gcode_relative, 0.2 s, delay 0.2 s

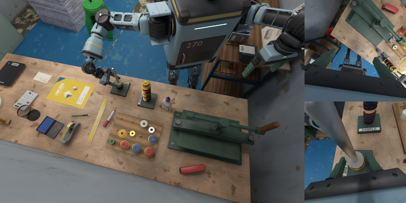R 87 -550 97, 16 69 -71, 97 -22 1, 59. L 427 61 496, 0 0 -100, 0 -100 0, 110. Base. Camera 694 -418 985, -42 7 -91, 20 98 -1

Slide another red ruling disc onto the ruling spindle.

T1 G91 G1 X5.8 Y-21.7 Z8.5 A-0.1 B0.0 C-0.8 S43.3
